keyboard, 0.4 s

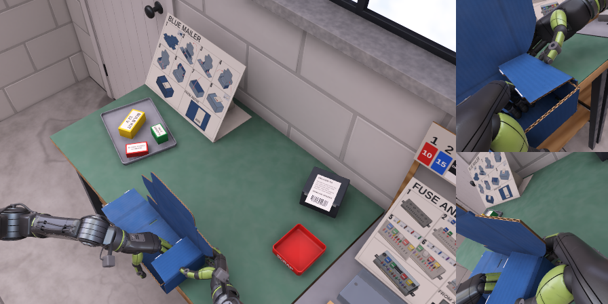R -98 1085 515, -84 34 42, 51 24 82, 72, tips 13 8 124, 21 94 125, 4 96 125, -12 97 121, -28 92 108. L -201 1144 519, 24 93 -27, -91 12 -40, 66, tips 14 -4 124, 21 -86 126, 4 -85 125, -11 -79 120, -27 -83 110. Base. Camera 2012, 0 77 64, 100 0 0

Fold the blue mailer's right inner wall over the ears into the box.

R> a3 f8 s1 i2 l4 x16 index 0 -1 0 little 0 -1 0 L> x2
